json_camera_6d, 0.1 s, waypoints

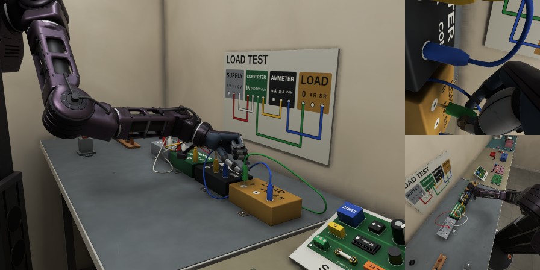R 97 79 802, 46 68 -57, 86 -18 48, 2, tips 13 30 104, 13 50 105, 6 38 53, -9 36 47, -19 36 42. Base. Camera 337, 0 -98 -21
{"arm": {"position": [0.097, 0.079, 0.802], "rotation": [-0.225, 0.708, 0.669, 0.860, -0.179, 0.478], "gripper": 0.002, "thumb": [0.013, 0.030, 0.104], "index": [0.013, 0.050, 0.105], "middle": [0.006, 0.038, 0.053], "ring": [-0.009, 0.036, 0.047], "little": [-0.019, 0.036, 0.042]}, "base": [0.000, 0.000, 0.000]}

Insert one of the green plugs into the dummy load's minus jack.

{"arm": {"position": [0.095, 0.083, 0.802], "rotation": [-0.253, 0.706, 0.662, 0.862, -0.146, 0.486], "gripper": 0.000, "thumb": [0.014, 0.039, 0.100], "index": [0.015, 0.040, 0.102], "middle": [0.006, 0.038, 0.053], "ring": [-0.008, 0.035, 0.048], "little": [-0.018, 0.036, 0.042]}, "base": [0.000, 0.000, 0.001]}
